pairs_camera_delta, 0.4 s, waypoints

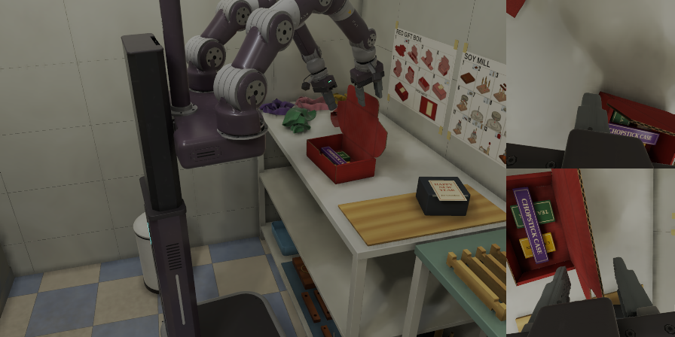R 390 -236 1476, 27 70 66, 89 -44 9, 54. L 313 -245 1748, 42 84 34, 44 14 -89, 0. Base. Camera 768, -3 -88 -47

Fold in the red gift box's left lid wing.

R: position x=-1 y=+37 z=+19 rotation rx=+0.1 ry=+0.0 rz=+0.0 grip=-40 | L: position x=+35 y=+10 z=-15 rotation rx=+0.4 ry=+0.0 rz=-0.3 | base forward=+0 left=+0 turn_left=-0.1
